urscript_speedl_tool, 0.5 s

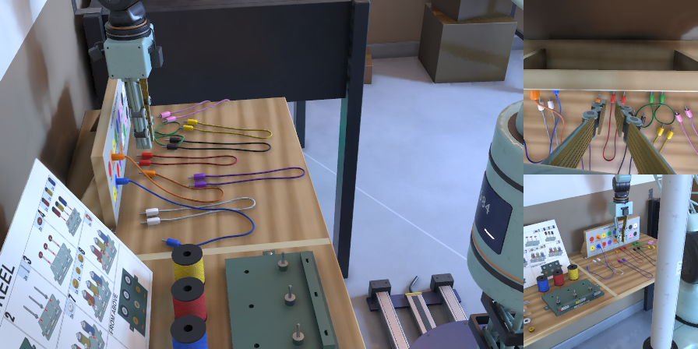R -278 684 1190, 1 100 -1, 2 1 100, 22. Base. Camera 766, -1 56 83, 100 2 0

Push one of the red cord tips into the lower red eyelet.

speedl(in_tool([0.000, 0.005, 0.040, 0.01, 0.00, 0.01]), a=5)
rq_move(223)
set_base([0.000, 0.000, 0.000])
